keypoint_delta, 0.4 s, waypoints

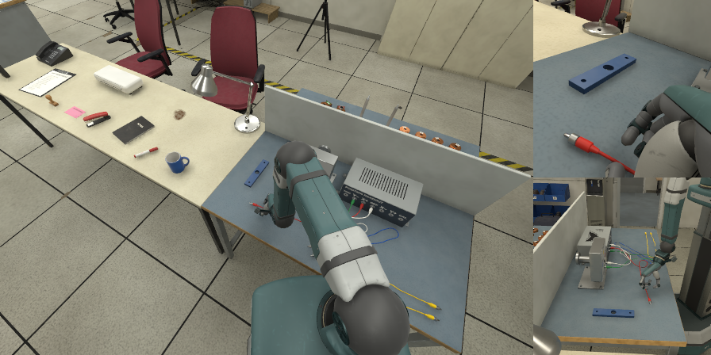R -18 975 542, -48 87 13, 29 1 96, 13, tips 17 27 106, 17 67 108, 7 44 74. Base. Camera 1010, 0 81 59, 100 0 0

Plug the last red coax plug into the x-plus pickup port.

R465529527501500501496499493t500500500i499501500m500500500 B500500500
